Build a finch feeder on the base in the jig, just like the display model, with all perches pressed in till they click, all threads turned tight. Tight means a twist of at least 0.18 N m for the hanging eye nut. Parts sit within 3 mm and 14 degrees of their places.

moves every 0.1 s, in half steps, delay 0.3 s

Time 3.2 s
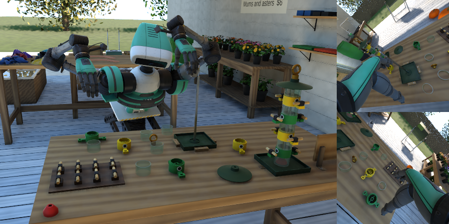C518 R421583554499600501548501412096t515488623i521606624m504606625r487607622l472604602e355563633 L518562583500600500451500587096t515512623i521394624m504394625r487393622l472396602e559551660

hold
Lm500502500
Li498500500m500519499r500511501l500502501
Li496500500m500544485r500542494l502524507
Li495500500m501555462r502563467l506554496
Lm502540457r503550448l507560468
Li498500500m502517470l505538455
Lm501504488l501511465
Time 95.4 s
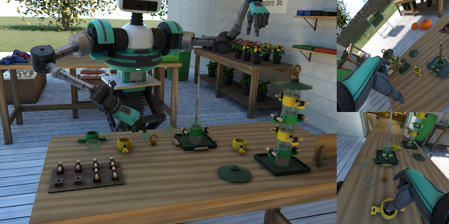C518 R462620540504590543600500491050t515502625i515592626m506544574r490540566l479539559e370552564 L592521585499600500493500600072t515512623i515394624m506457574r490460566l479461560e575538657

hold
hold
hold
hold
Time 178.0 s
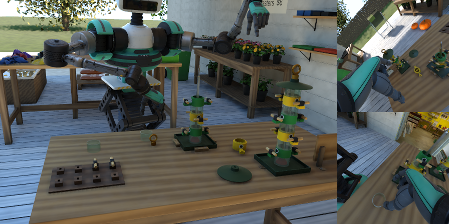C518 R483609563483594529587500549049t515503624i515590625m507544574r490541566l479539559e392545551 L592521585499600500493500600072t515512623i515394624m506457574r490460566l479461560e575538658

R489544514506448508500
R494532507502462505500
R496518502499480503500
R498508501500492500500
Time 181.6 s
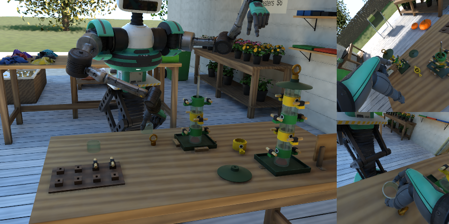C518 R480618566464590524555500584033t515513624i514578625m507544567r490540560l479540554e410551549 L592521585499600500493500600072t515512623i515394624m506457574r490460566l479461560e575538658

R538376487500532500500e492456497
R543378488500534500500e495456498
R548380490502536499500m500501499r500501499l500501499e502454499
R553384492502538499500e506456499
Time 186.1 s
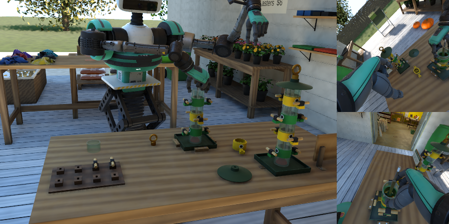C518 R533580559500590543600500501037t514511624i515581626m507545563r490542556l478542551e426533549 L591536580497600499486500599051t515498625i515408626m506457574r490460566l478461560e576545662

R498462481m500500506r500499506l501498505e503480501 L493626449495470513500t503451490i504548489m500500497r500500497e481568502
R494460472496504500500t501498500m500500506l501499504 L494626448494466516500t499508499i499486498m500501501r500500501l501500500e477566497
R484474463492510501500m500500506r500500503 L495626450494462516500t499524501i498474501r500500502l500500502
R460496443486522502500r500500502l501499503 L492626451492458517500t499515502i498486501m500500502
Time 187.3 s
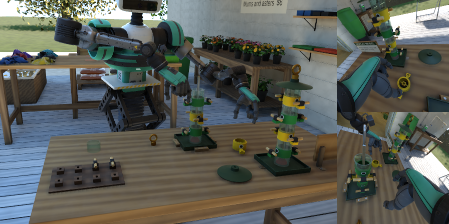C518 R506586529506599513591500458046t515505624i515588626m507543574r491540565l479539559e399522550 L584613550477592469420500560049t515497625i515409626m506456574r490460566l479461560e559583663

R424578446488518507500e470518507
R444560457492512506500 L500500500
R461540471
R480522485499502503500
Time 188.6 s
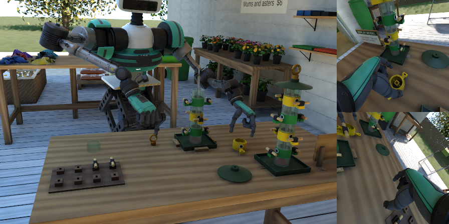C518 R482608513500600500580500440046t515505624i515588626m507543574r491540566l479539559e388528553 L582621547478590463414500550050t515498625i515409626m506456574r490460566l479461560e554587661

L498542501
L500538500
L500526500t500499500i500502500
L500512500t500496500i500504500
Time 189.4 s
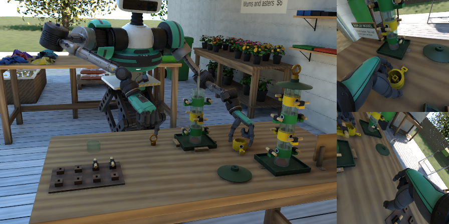C518 R482608513500600500580500440046t515505624i515588626m507543574r491540566l479539559e388528553 L582633547478590462414500550045t515495625i515413626m506456574r490460566l479461560e551590662

Lt500497500i500505500
Lt500497500i500505500
Lt500497500i500505500
Lt500501500i499500500
Lt500497500i500504500m500500499r500500499l500500499
Lt501492499i501508499m500500497r500500497l500500497
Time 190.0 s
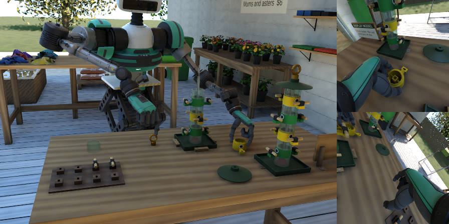C518 R482608513500600500580500440046t515505624i515588626m507543574r491540566l479539559e388528553 L582633547478590462414500550037t515490625i515420626m506456574r490460566l479461560e551590662

L501496502t500488499i501511499l501500497
L499480503m500500497r500500497
L493456505499498498500t500487499i501512498m500500497r500500497l501499498
L484424507499494498500t501487499i501513498m500500497l501499498e513490510
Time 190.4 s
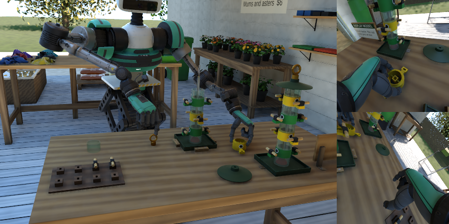C518 R482608513500600500580500440046t515505624i515588626m507543574r491540566l479539559e388528553 L582633547478590462414500550036t515490624i515421625m506456572r490460564l478461557e551590662

L475404513500492500500m500500497r500500497l500500498e517488508
L468388516500490500500i501512499m500500497l500500498e514486502
L462384519501488502500m500500497r500499497l500500498e511488495
L460380518501488502500
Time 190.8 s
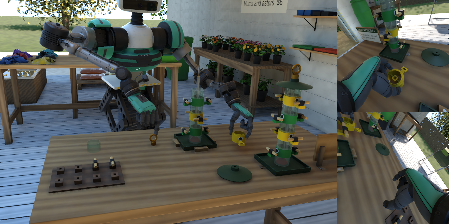C518 R482608513500600500580500440046t515505624i515588626m507543574r491540566l479539559e388528553 L579619549480590461412501547036t515489624i515422625m506456568r490460561l479460555e554589664

L458382519503488501500m500500497r500499498l500499498
L458380519502488499500
L456380519500488500500m500499498r500499498
L455380518500490500500
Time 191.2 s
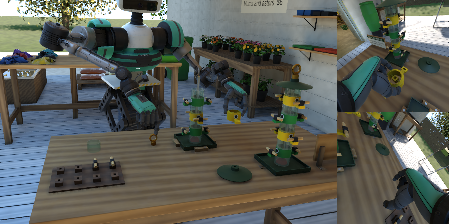C518 R482608513500600500580500440046t515505624i515588626m507543574r491540566l479539559e388528553 L571595553483590460408500539035t515489624i515421626m506456565r490459558l478460553e556586661

L454380516500490500500e508458444
L456380515501490502500r499499499l500499499
L456382515503492501500
L457386512502494499500e509430441
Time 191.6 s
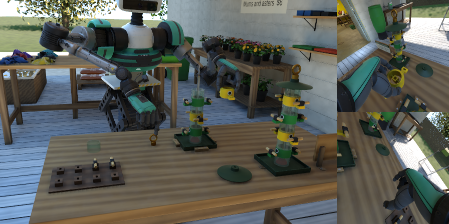C518 R482608513500600500580500440046t515505624i515588626m507543574r491540566l479539559e388528553 L562571556487590458405501531036t515489624i515421626m506455563r490458556l478459551e557580652

L460398509500494500500e546390475
L469424509e557384501
L480450509501496502500e544408511
L489476505e519454505
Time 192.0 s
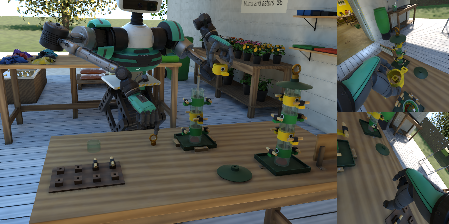C518 R482608513500600500580500440046t515505624i515588626m507543574r491540566l479539559e388528553 L554548558489590457404501526036t515489624i515421626m506455563r489457556l478458551e560564641

L496490500
hold
hold
hold
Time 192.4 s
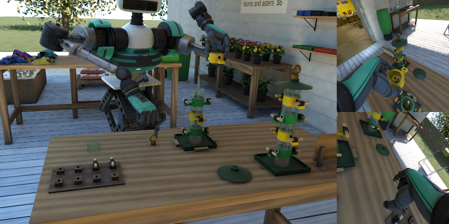C518 R482608513500600500580500440046t515505624i515588626m507543574r491540566l479539559e388528553 L551541559490590457403500524036t515489624i515421626m506455563r489457556l478458551e566552642

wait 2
L478502501e503484501
L455504502e506470499
L436506504e505460496
L432510504e502464490
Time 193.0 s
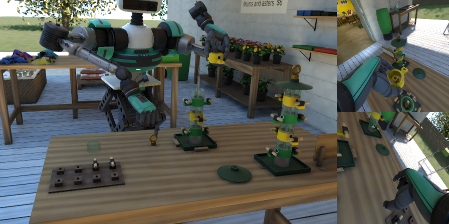C518 R482608513500600500580500440046t515505624i515588626m507543574r491540566l479539559e388528553 L551542559489590457403500524036t515489624i515421626m506455563r489457556l478458551e566551642

L443514504e498476490
L461522502e498494495
L480522500e501498502
L494524501e506498508
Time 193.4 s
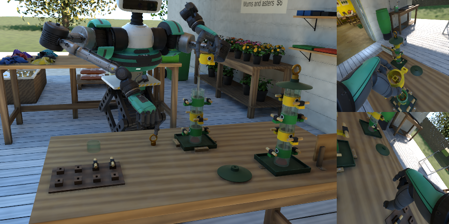C518 R482608513500600500580500440046t515505624i515588626m507543574r491540566l479539559e388528553 L538543560490590457403501524036t515489624i515421626m506455563r489457556l478458551e567545641

L501528502e511496515
L501534502e513492519
L500544500e518486525
L500550500e515484524
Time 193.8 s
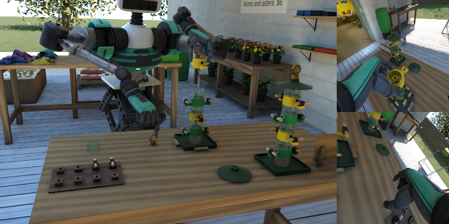C518 R482608513500600500580500440046t515505624i515588626m507543574r491541566l479539559e388528553 L534548560490590457403500524036t515489624i515421626m506455563r489457556l478458551e567544642

L501546502e510494517
L499536503
L498538501
L500542500
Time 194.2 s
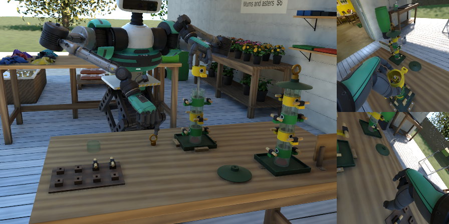C518 R482608513500600500580500440046t515505624i515588626m507543574r491540566l479539559e388528553 L534558560490590457403500524036t515489624i515421626m506455563r489457556l478458551e570542646

L500540500
L500532500
L500526500
L499522503
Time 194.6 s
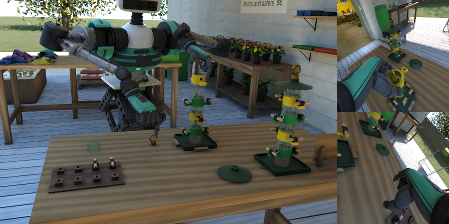C518 R482608513500600500580500440046t515505624i515588626m507543574r491540566l479539559e388528553 L535566560489590457403500525036t515489624i515421626m506455563r489457556l478458551e570546648

hold
L500504500
hold
hold
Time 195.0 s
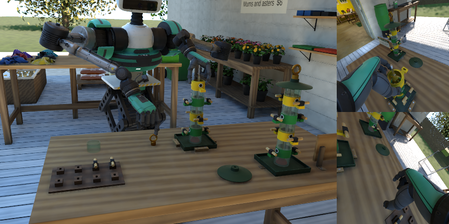C518 R482608513500600500580500440046t515505624i515588626m507543574r491540566l479539559e388528553 L534571560490590457403500524036t515489624i515421626m506455563r489457556l478458551e570548649

R486508484500508500500t500501500 Lt500491500i501510499
R468518466500518500500t500506500i501495500m500500499l500500499 Lt500497500i500503500
R438528449500534500500t500502500i500499500m499500500l500501500 Lt500501500i500499500
R412534439500546500500t500499500i500501500l500500501e459528516 Lt500501500i500498500
R387534438500552500500l500500501e448534521 Lt500502500i500498500
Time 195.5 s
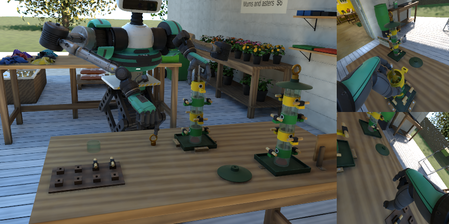C518 R481609511500600500578500437045t515506624i515588626m507543574r491540566l479539559e387529553 L535571560490590457403500525036t515489624i515421626m506455563r489457556l478458551e570548649

R375532446498554501500e444524527 L499494503t500502500i500498500e503494501
R374532457498550501500 L500480511t500505500i500493500m500500502r500501502l500501501
R385522461497544499500t500499500 L506456519i500493500m500501506r501503503l501503503
R407528478500532500500 L511462526500502500500t500503500m500502507r500501506l501503504
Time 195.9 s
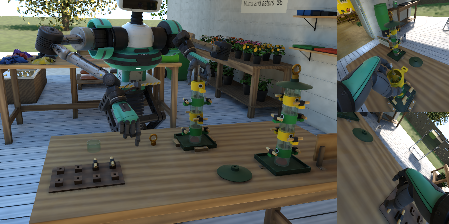C518 R461616499500600500554500416044t515506625i515588626m506543574r491540566l479539560e377535557 L534572560489590457403500525040t515491624i515419626m506455563r489457556l478458551e571548649

R439522485500520500500 L521470528500506500500m500501507r500501504l501501505
R471512493 L544482540500512500500m500500505
L569494557500520500500m500499504r500499504l500500502
L591502573500528500500t500499500l500500502e534490660
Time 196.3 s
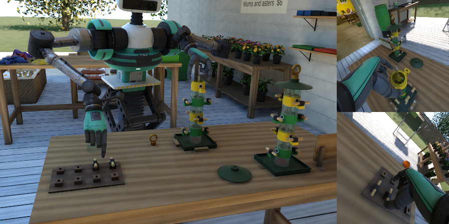C518 R440622493501600500529500404045t515505625i515588626m506543574r491540566l479539560e369537562 L536565564489590457403501525047t515496624i515412626m506457569r490460560l478461554e573545653

L604510583500536500500m500500501e517480687
L610516585500540500500r500500502l501500502e494472695
L609524583501540502500r500501501
L605524578501538502500r500501501
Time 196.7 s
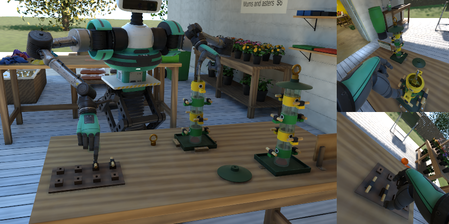C518 R438623492500600500527500404045t515505625i515588626m506543574r491540566l479539560e369537562 L551564576482590459409501541047t515496624i515411626m506456574r490459564l478461558e579543682

L596524573500534500500
L576516558499524498500
L551508541499516498500
L525504522
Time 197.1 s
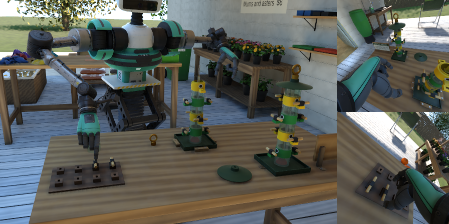C518 R438623492500600500527500404045t515505625i515588626m506543574r491540566l479539560e369537562 L572569593471590466423499564047t515495624i515411626m506456574r490460566l479461559e572536713

L508500508500504500500
L500500500
hold
hold
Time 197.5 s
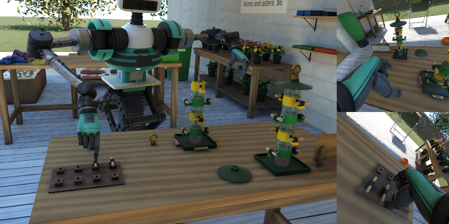C518 R438623492500600500527500404045t515505625i515588626m506543574r491540566l479539560e369537562 L581571601468590469430500572047t515495624i515411626m506456574r490460566l479461559e569533718

hold
hold
R500522500
R499546498
R499552498501500502500
